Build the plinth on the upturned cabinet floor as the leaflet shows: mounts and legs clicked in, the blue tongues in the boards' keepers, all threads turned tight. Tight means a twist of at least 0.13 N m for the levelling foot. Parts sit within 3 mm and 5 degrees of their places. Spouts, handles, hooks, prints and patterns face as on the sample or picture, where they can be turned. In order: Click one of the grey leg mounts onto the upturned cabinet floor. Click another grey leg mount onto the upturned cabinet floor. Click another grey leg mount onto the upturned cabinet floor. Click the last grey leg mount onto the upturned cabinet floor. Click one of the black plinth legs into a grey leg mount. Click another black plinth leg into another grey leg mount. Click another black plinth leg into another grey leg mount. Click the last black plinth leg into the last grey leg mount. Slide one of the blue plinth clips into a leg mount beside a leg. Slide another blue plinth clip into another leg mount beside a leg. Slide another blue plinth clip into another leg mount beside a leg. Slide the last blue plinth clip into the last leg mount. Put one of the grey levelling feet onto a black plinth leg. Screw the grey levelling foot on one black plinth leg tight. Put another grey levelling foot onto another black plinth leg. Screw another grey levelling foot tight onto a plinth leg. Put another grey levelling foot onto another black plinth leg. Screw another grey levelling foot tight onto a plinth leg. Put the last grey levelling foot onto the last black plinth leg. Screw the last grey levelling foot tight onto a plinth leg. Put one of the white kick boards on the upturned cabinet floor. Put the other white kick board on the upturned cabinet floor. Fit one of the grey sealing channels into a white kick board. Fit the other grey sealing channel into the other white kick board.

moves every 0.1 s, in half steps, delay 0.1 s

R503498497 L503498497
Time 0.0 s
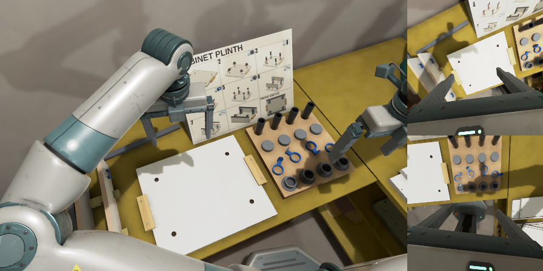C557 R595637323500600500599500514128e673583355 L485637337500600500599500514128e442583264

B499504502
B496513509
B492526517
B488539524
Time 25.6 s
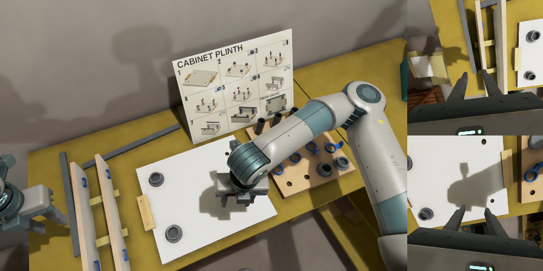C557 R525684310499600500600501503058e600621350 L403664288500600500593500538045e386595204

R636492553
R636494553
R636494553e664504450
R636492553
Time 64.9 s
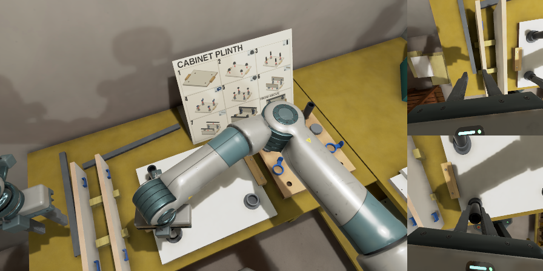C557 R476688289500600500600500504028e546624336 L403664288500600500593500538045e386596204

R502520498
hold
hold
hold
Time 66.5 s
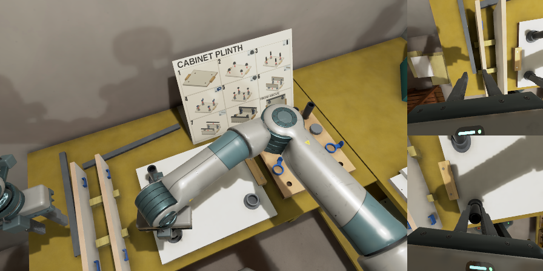C557 R476691289500600500600500504031e546626336 L403664288500600500593500538045e386596204

hold
hold
R505492497
R502488498
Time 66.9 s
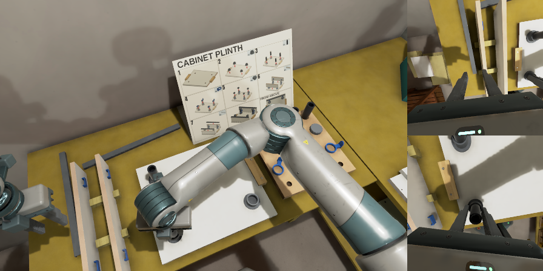C557 R476691289500600500600500504040e546626336 L403664288500600500593500538045e386596204

R502480500
R502460500
R502444498
R502432498
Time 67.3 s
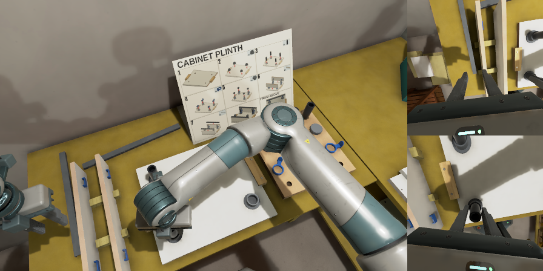C557 R476689289500600500600500504040e546624336 L403664288500600500593500538045e386596204

R502428498
R502440500
R502456498
hold
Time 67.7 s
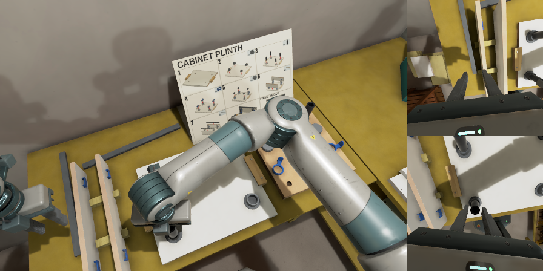C557 R476678289500600500600500504040e546618336 L403664288500600500593500538045e386596204

R502488498
hold
R502496500500500500472
hold
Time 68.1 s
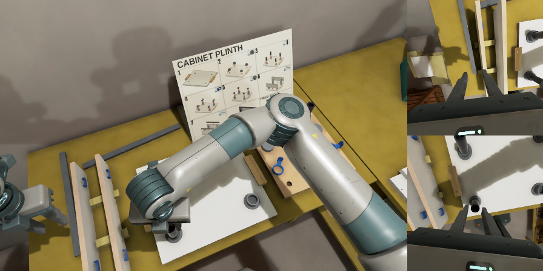C557 R476675289500600500600500504040e546616335 L403664288500600500593500538045e386596204

hold
hold
R502500498
R502508498
R502518498
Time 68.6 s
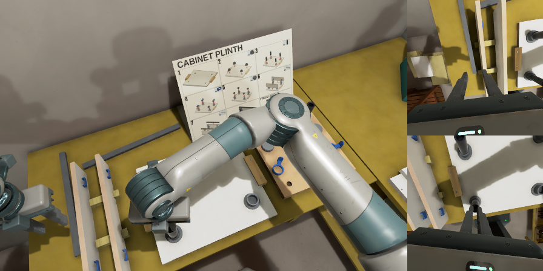C557 R476675289500600500600500504012e546616335 L403664288500600500593500538045e386596204

R502530498
R504536499
R504536499
R502546498
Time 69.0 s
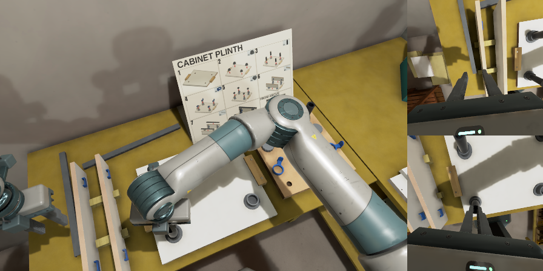C557 R476677289500600500600500504012e546617336 L403663288500600500593500538045e386596204

hold
R502548498
hold
hold
hold
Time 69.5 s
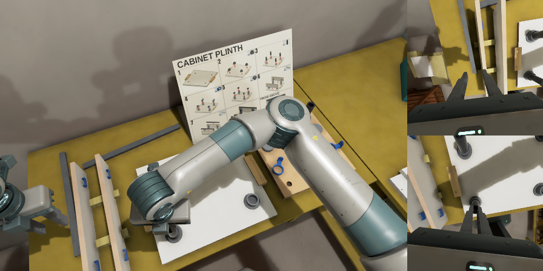C557 R476677289500600500600500504012e546618336 L403664288500600500593500538045e386596205

R504524499
R504502499
R504488501
R509474504
R528460520
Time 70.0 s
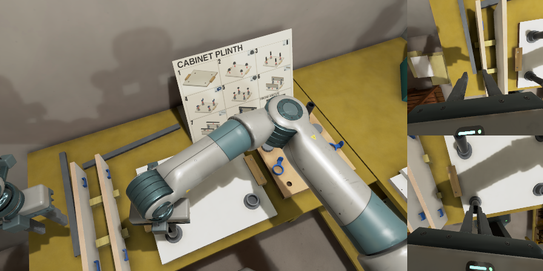C557 R475677290500600500600500504012e546617335 L402664288500600500593500538045e386596204

R553452542
R576460569
R592474587500500500540
R604486597e625500549
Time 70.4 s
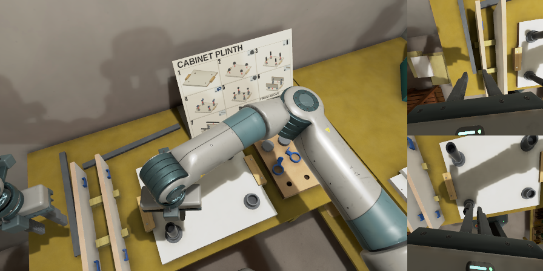C557 R484670297500600500600500504017e554614339 L403664288500600500593500538045e386596204

R608492600e630504543
R610494601e632504536
R610498601
R609498603
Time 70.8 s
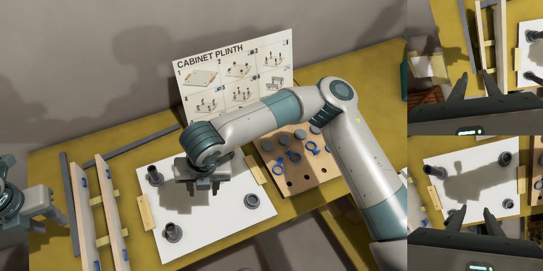C557 R503669316500600500600500504052e581614348 L403664288500600500593500538045e386596204

R609498603
R611498603
R611498603
R609498603
